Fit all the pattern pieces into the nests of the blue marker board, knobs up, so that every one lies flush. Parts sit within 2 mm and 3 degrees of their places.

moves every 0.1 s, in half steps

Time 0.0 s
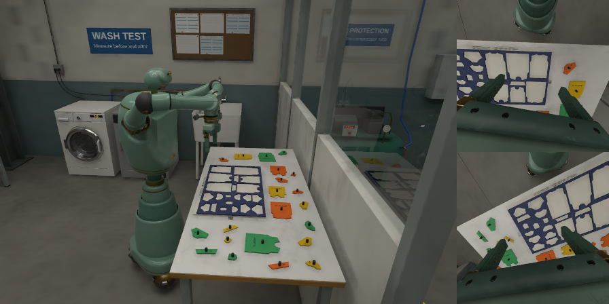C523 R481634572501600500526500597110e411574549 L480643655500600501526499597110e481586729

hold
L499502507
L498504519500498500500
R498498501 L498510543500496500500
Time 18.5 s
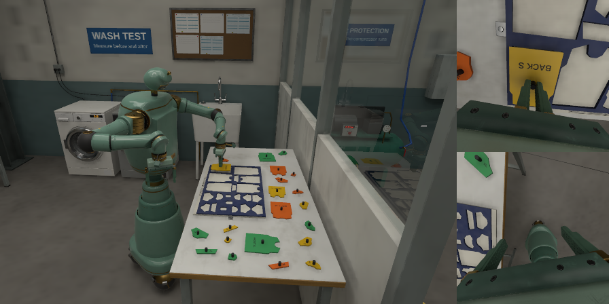C523 R422670543500600500406500466110e350613532 L490704663500600500480500402011e481638735

hold
L500500500
L501504497498500501500
L501508497
L499510498
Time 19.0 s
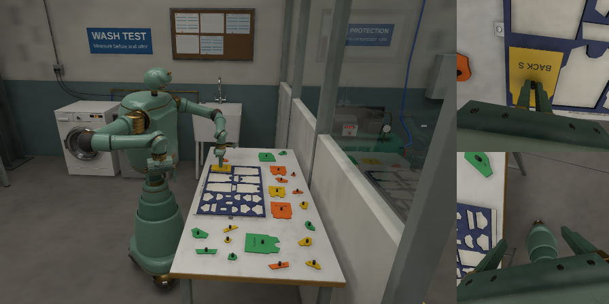C523 R422670543500600500406500466110e350613532 L490705663500600499480499402011e481638735

L498512501
L498514501
L498510501
L500506500
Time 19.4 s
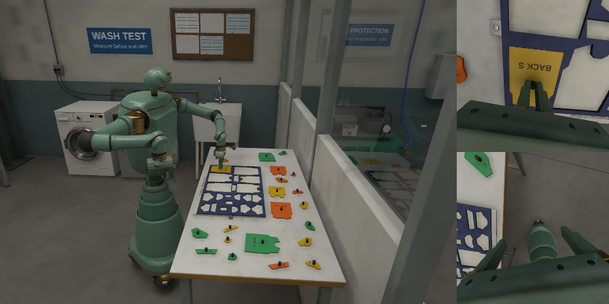C523 R422670543500600500406500466110e350613532 L490708663500600499480499402011e481640735

hold
hold
hold
L499502503500500500515
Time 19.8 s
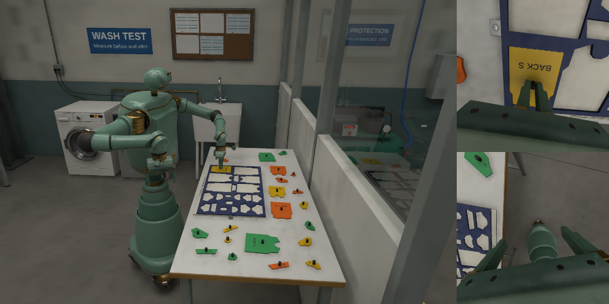C523 R422670543500600500406500466110e350613532 L490708663500600499480499402015e481640735

hold
L500500500
hold
L500490500
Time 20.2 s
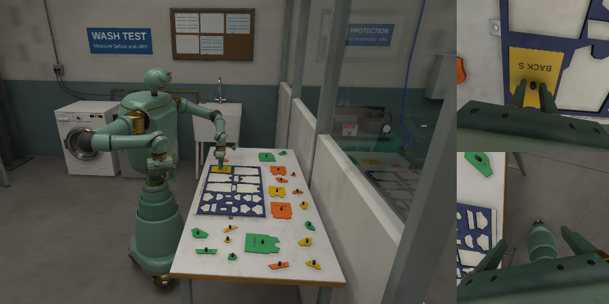C523 R422670543500600500406500466110e350613532 L490708663500600499480499402026e481640735

L498476501
L499462507
L498450519500496500500
L493444543501488502500
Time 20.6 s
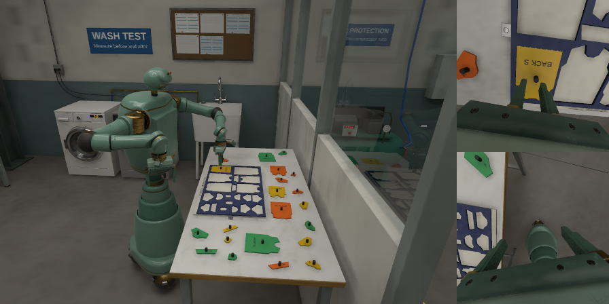C523 R422670543500600500406500466110e350613532 L490700665500600499482499402026e482636737

L488442571501480502500
L486450599500472500500
L482462620500466500500
L482480629501464502500
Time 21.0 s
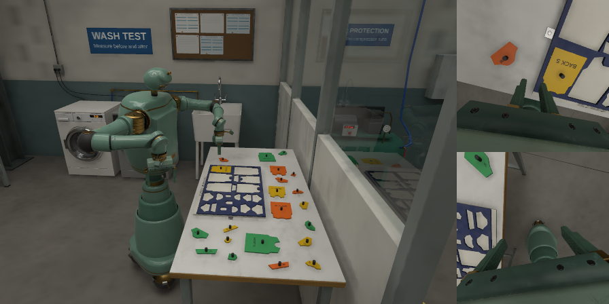C523 R422670543500600500406500466110e350613532 L487690687500600498504498400026e477628757

L481492632503464501500
L481498632503464501500
L479500633503464501500
L479500633503464501500
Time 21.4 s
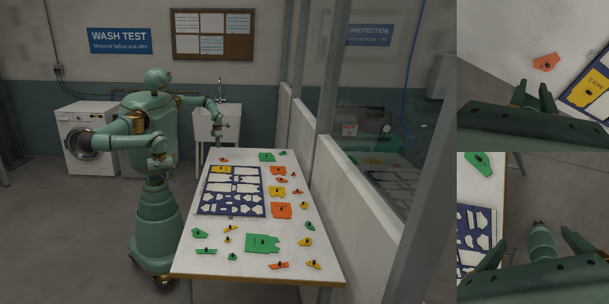C523 R422670543500600500406500466110e350613532 L484690711500600499526499404026e460623780

L480498634503462501500
L480490634503462501500
L481476632503464501500
L482470620503468501500
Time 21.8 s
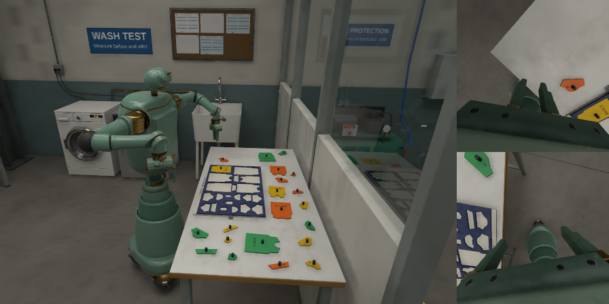C523 R422670543500600500406500466110e350613532 L481688739500600499551499414026e436617796

L484472604501472502500
L489482573500480500500e438492517
L495490542502488499500e467498504
L499496516
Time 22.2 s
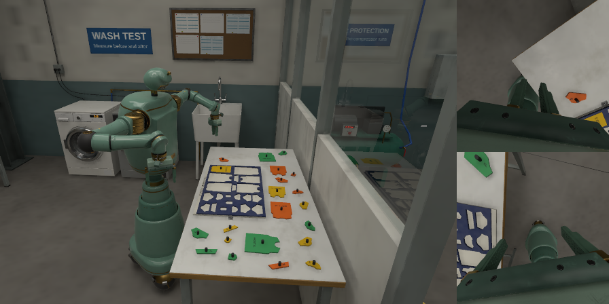C523 R422670543500600500406500466110e350613532 L479683755501600500564499423026e422613800

L498498505501498502500
hold
hold
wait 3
L499500498
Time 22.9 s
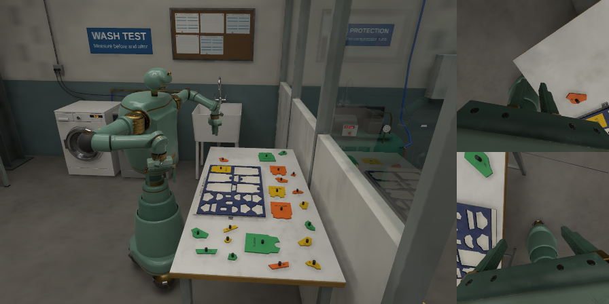C523 R422670543500600500406500466110e350613532 L479683756500600500565500424026e422613800

hold
hold
L500500500
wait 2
B502494506
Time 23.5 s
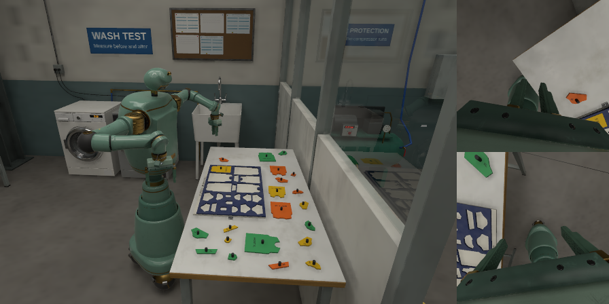C523 R422670543500600500406500466110e350613532 L479683755500600500565500424026e422613800

B506483516
B511472527
B515462537
B519453545
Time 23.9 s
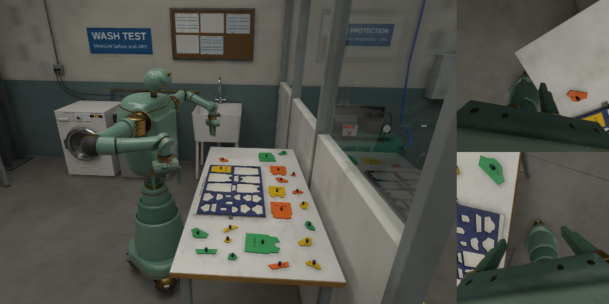C523 R432670535500600500409500459110e362613519 L473683751500600500570500429026e413613791

B522446552
B524442556
B525440558
B525439559
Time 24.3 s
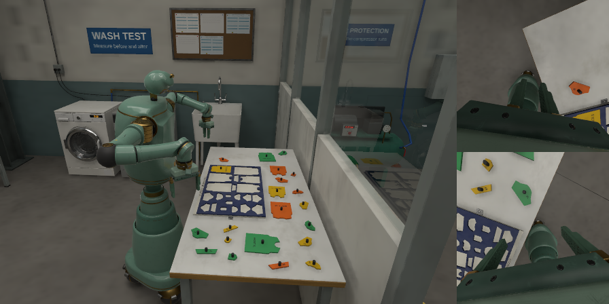C523 R454670521500600500415500447110e390613492 L464683741500600500579500439026e397613769

B523444554
B521449549
B518457541
B513467532
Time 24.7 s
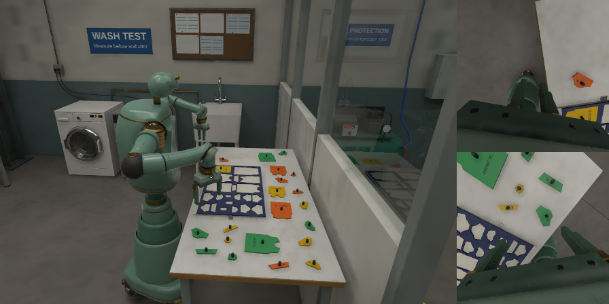C523 R482670509500600500425500433110e419613473 L455683728500600500588500453026e386613748

B508478521
B504490509
hold
hold
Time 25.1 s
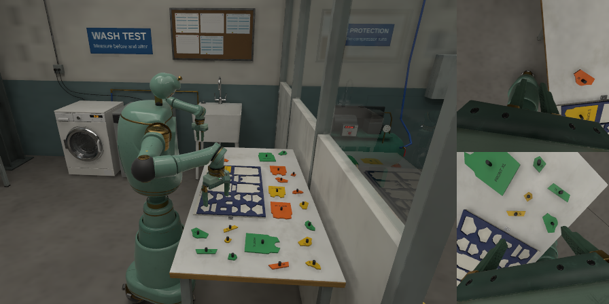C523 R489670507500600500428500431110e427613468 L453683725500600500590500457026e384613742

hold
hold
hold
hold
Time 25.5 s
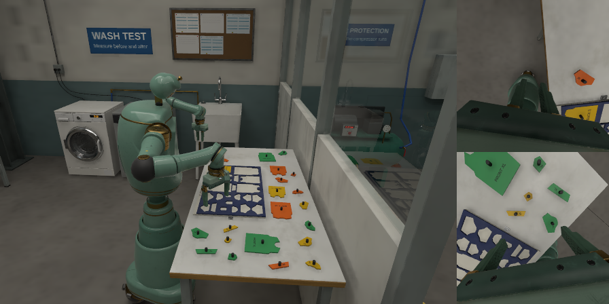C523 R489670507500600500428500431110e427613468 L453683724500600500590500456026e384613742

E499500
E484503
E455509
E422515
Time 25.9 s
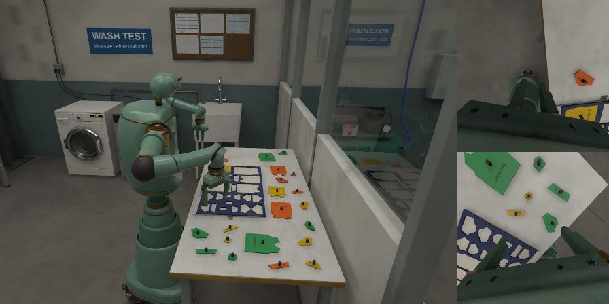C523 R488670507500600500428500431110e427613468 L453683725500600500590500456026e384613742

E399520
E394521
E410518
E442511
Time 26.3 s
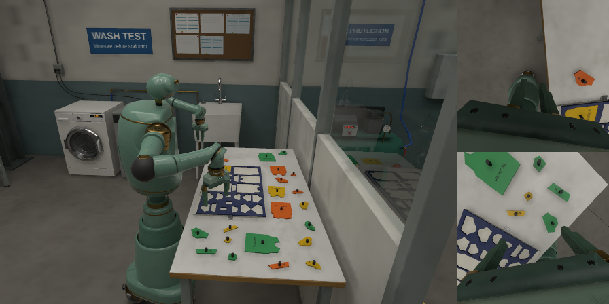C523 R488670507500600500428500431110e427613469 L453683725500600500590500456026e384613742

hold
hold
hold
hold
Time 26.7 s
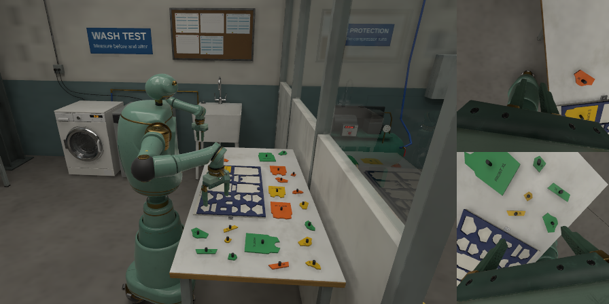C523 R488670507500600500428500431110e427613469 L453683725500600500590500456026e384613742

hold
hold
R494516484500502500460
R488540460500506500460
R475582423500514500460
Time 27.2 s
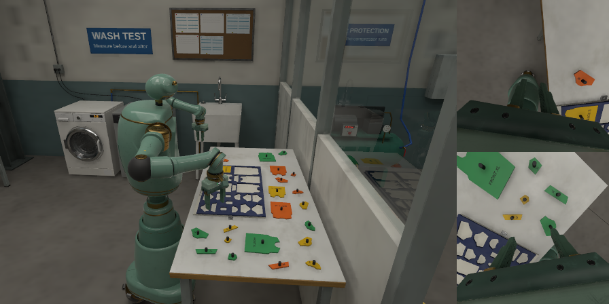C523 R487676502500600500426500433060e424613468 L454683725500600500590500456026e384613742

R465614391499520498460
R460616380501522497466e443506502
R463594390501518497500
R475564427499512498500
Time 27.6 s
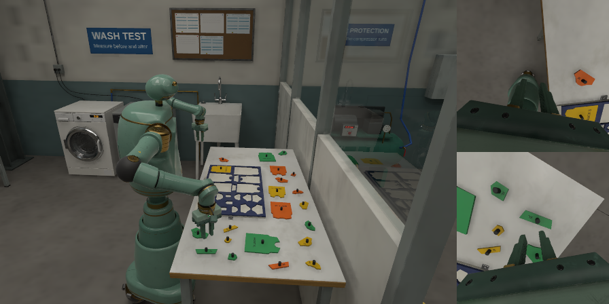C523 R480697481500600501418501443025e414614469 L453683725500600500590500456026e383614742

R487538463
R497522488499502498500
R499514496499502498500
R499508498
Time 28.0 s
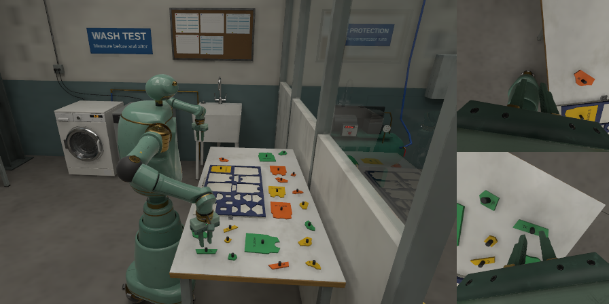C523 R479703476501600500416501446025e414614469 L453683725500600500590500456026e383614742

hold
hold
R501500502
hold
hold
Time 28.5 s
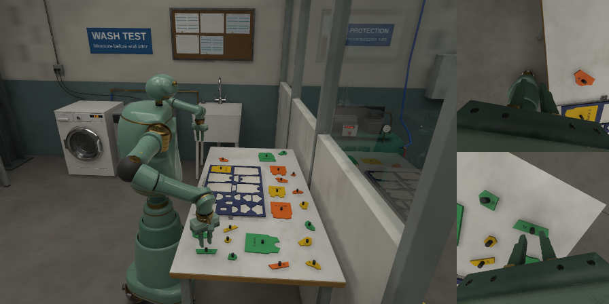C523 R479704476501600500416501446025e414614469 L453683725500600500590500456026e384614742

R502508499
R504518499
R504524499
R503526501
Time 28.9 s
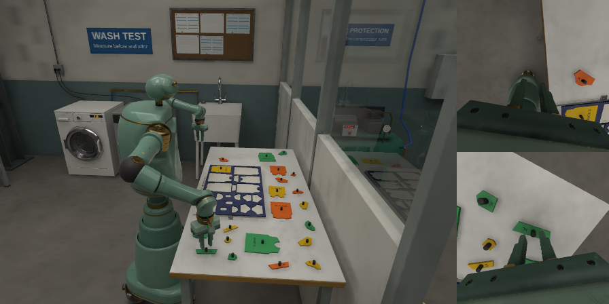C523 R479707476501600500416501446025e417615468 L453683725500600500590500456026e383614742

R500522500
R500514500
R499506498
hold
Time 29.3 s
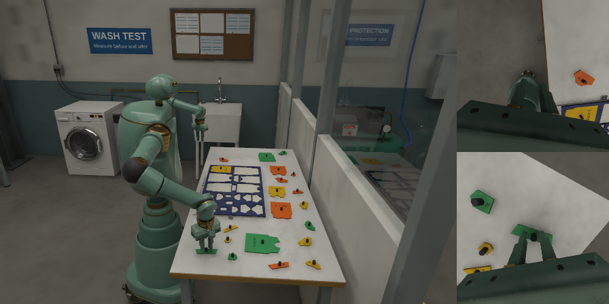C523 R480710476501600500416501446025e419615468 L453683725500600500590500456026e384614742

hold
hold
R500500500500500500474
hold
hold
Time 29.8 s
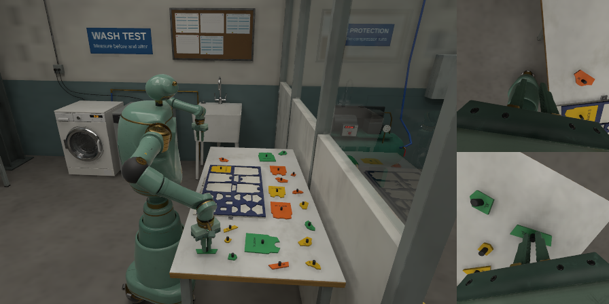C523 R479711476501600500416501446011e419615468 L453683725500600500590500456026e383614742

hold
R498492501
R498478501
R502462506500502500500
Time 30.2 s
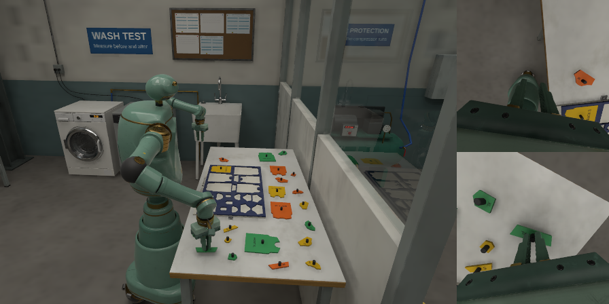C523 R479709476501600500416501446010e418615468 L454683725500600500590500456026e384614742

R505450518500506500500
R509448542500514500500
R516450571500522500500e509500499
R524462597501532502500e536510500
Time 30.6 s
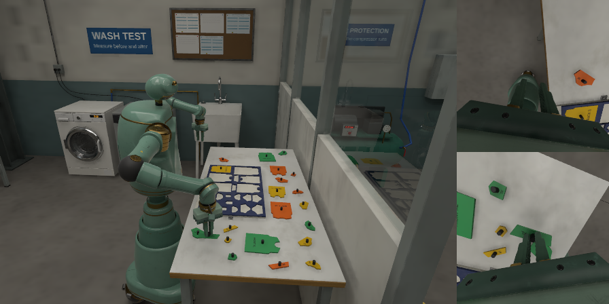C523 R481698485501600500411501454010e416614468 L453683725500600500590500456026e384613742

R529480615501538502500
R530498624501540502500
R531500626500540500500
R528500625502542499500
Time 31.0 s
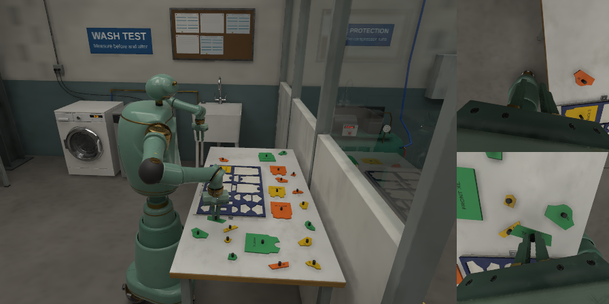C523 R489696513501600499401501485010e433616469 L454683725500600500590500456026e384614742

R528498625502542499500
R528498625501542502500e616518540
R528500625501542502500e622512556
R530500624502542499500e617510566
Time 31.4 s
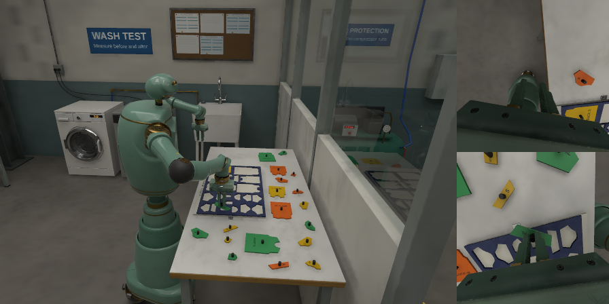C523 R495696540500600499401500515010e457620478 L454683725500600500590500456026e384613742

R530500624502542499500e610516578
R530498627502542499500
R530498624502542499500
R530498627502542499500
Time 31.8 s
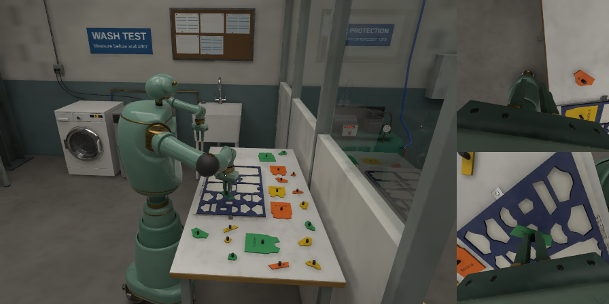C523 R501696564501600499409501541010e480623496 L454683725500600500590500456026e384613742

R531500626502542499500
R531500626502544499500
R530498624502542499500
R531498626502542499500
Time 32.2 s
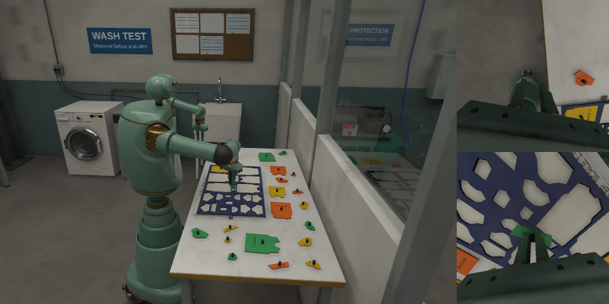C523 R508696594500600499428501569010e494623521 L454683725500600500590500456026e384613742

R531498626502542499500
R532500628502538499500
R533504625502532496500
R528514614502524496500
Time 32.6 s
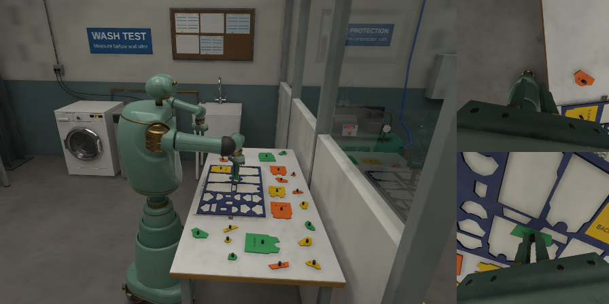C523 R514696621500600499448501585010e498624549 L454683725500600500590500456026e384613742

R524526597503514498500
R518532567
R513532537502502499500
R509526513
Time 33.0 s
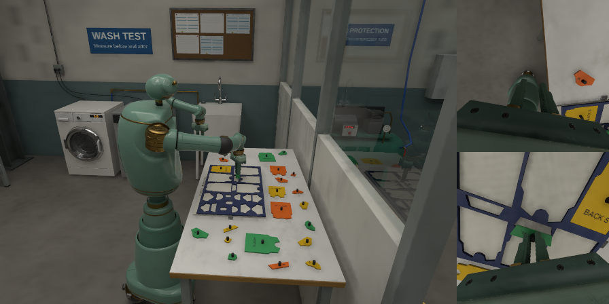C523 R517702633500600499452501588010e495629566 L454683725500600500590500456026e384613742

R504518499
R502510496
R501506497
hold
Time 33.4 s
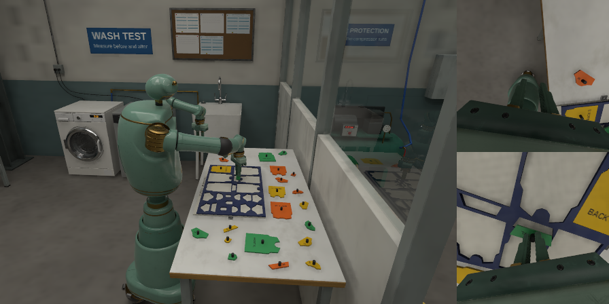C523 R517705633500600500452501588010e494631567 L453683725500600500590500456026e384613742

R500502500
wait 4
R499498498
hold
R499498498
hold
hold
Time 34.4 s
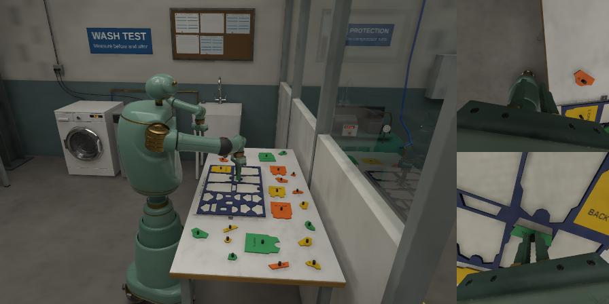C523 R517705633500600500452501588010e494631567 L453683725500600500590500456026e384613742

R490500499502500499500
R481502501
R483506499
R491508501
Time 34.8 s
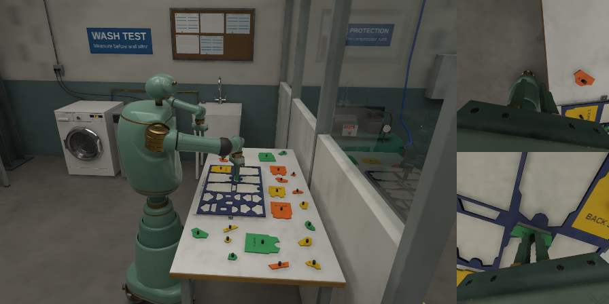C523 R515706633501600500452500588010e495632566 L453683725500600500590500456026e384613742

R497510499
R500512500
R500510500
hold
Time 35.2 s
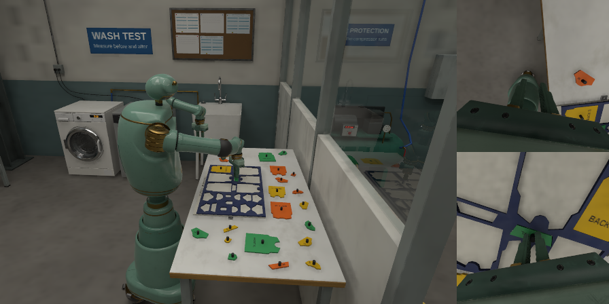C523 R514708633501600500452500588010e494633566 L454683725500600500590500456026e384613742

hold
R499500498
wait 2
R500500500500500500515
hold
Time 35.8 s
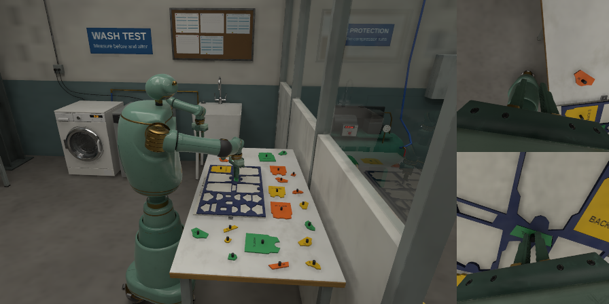C523 R514708633501600500452500588014e494633566 L453683725500600500590500456026e384613742

hold
hold
R497498499
R499486498
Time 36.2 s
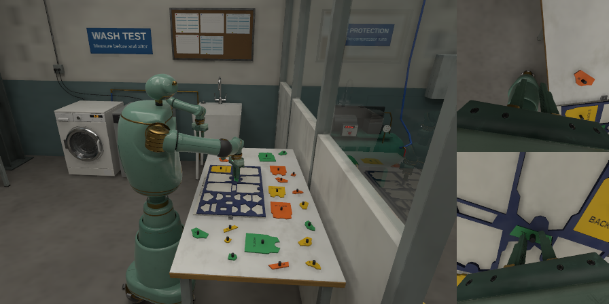C523 R514708633501600500452500588025e494633566 L453683725500600500590500456026e384613742

R501470497
R499454488
R498448472500502500500
R496458440501504502500
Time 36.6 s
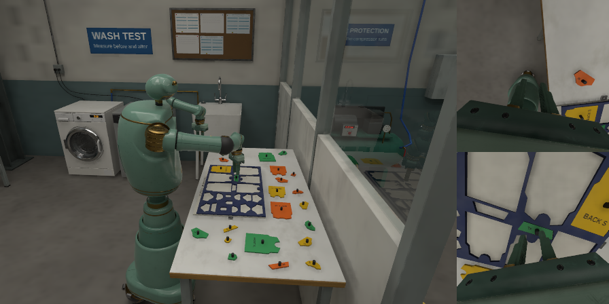C523 R514699629501600501453500588025e496628562 L453683725500600500590500456026e384613742

R494474412501504502500
R494488386500506500500
R492496373498508501500
R491498369499508503500
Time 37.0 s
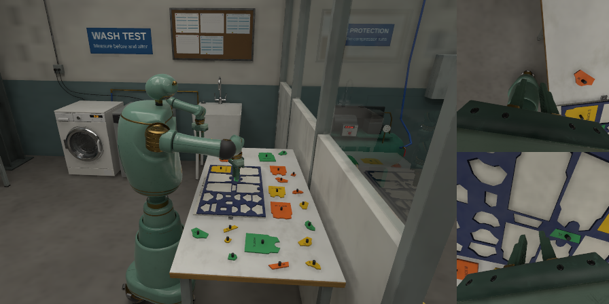C523 R513696605502600501457500590025e498624539 L454683725500600500590500456026e384613742

R492500366499506503500
R492502366498506501500
R490502367498506501500
R492500366498506501500
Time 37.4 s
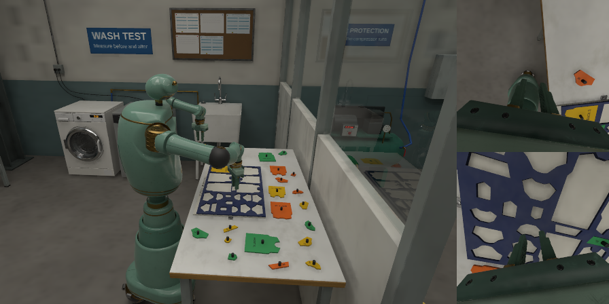C523 R511696577502600501461499592025e491622513 L454683725500600500590500456026e384613742

R493500367498508501500
R492500366498508501500
R490502367499506503500
R490502367499506503500
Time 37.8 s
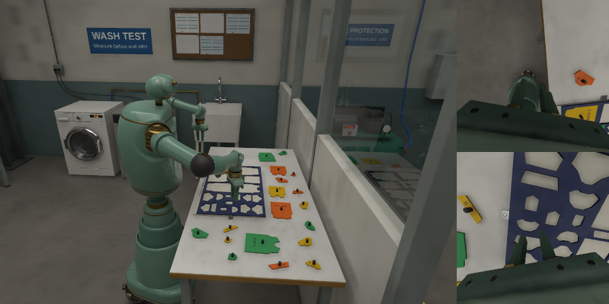C523 R510696553501600501465499594025e475621491 L453683725500600500590500456026e384613742

R493500367498508501500
R493500367497508499500
R493500367498506501500
R493500367498506501500
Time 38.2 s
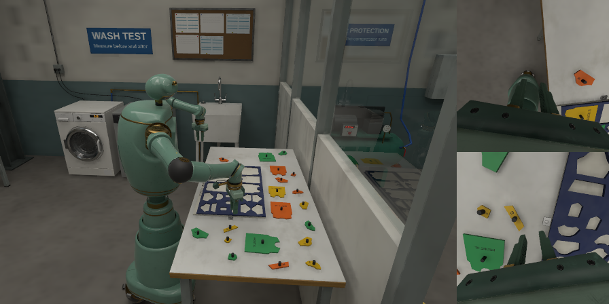C523 R509696522501600501470499595025e457620477 L453683725500600500590500456026e384613742

R492500366500508500500
R492500366500508500500
R493500367497506499500
R494500369497506499500
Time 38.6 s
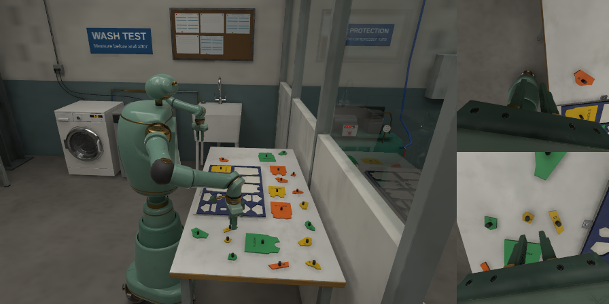C523 R507697493501600501475499597025e442618471 L453683725500600500590500456026e384613742

R494502372498506501500
R495512388500506500500
R496522411499506498500
R497528445
